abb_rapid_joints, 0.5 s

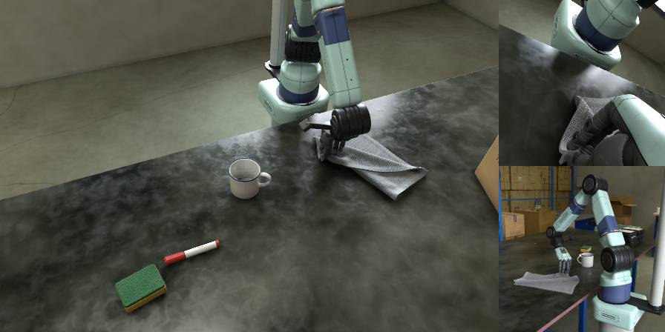R joints 29 33 17 104 -2 80 -166, 363 -91 40, 1 -1 -100, -91 41 -1, 0, tips 16 38 125, 24 51 126, 5 51 125, -13 47 122, -27 49 109. Camera 1011 -604 803, -64 27 -72, 38 92 0
MoveAbsJ [28.6,33.4,17.1,103.8,-1.8,79.7,-165.8], vmax, fine, tool0;
g_MoveTo 0.0;
Set_thumb [16.1,37.9,125.1];
Set_index [23.9,51.5,126.1];
Set_middle [4.7,50.7,125.0];
Set_ring [-12.6,46.5,121.8];
Set_little [-27.2,49.1,108.9];

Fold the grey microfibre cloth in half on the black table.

MoveAbsJ [28.2,17.8,17.6,114.2,6.7,71.3,-152.8], vmax, fine, tool0;
g_MoveTo 0.5;
Set_thumb [17.2,60.7,116.1];
Set_index [19.5,37.3,121.0];
Set_middle [4.4,46.2,122.6];
Set_ring [-12.6,47.2,121.8];
Set_little [-27.1,49.0,108.9];
